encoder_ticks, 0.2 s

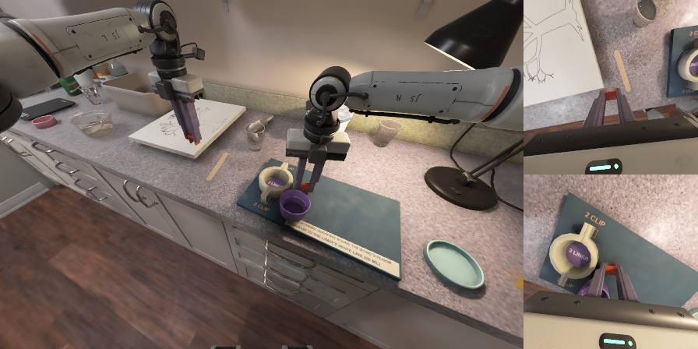R joints 105 30 -103 95 -78 84 -110, 474 -121 44, 0 0 -100, -13 -99 0, 24. L joints 107 20 -103 49 -74 96 1, 606 207 125, 0 0 -100, -46 -89 0, 24. Torso joints 352. Base. Head 0 45. Camera 151 0 414, 71 0 -71, 0 -100 0
3237,2387,879,3128,1162,2999,802,24,3266,2279,880,2611,1210,3138,2057,24,352,0,0,2048,2047,2560

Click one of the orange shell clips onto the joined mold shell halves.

3249,2387,888,3125,1173,3014,800,0,3266,2279,881,2612,1210,3138,2057,0,352,0,0,2048,2047,2560
